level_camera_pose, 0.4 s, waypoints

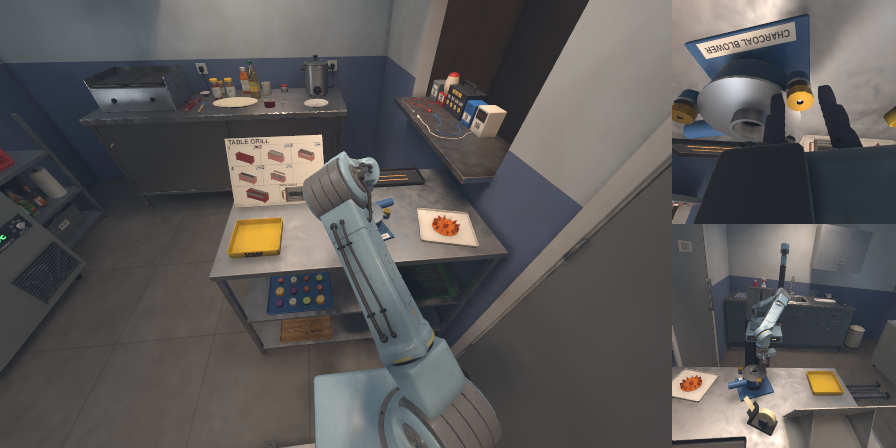R 84 596 642, 0 100 0, -90 0 -44, 34. Base. Head -6 44. Camera 1581, 0 70 72, 100 0 0
R521649410500600500410500456034 B500500500 E500500

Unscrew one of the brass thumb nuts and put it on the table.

R521649408500600500403500524019
